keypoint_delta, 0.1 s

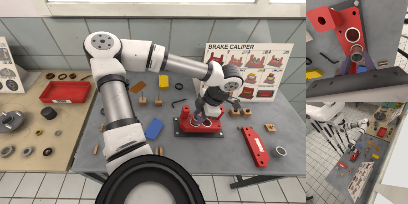R 193 498 308, -16 99 0, -2 0 -100, 37. Base. Head -3 52. Camera 603, 0 79 62, 100 0 0

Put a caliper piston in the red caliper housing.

R499505499500501490501501508 B500500500
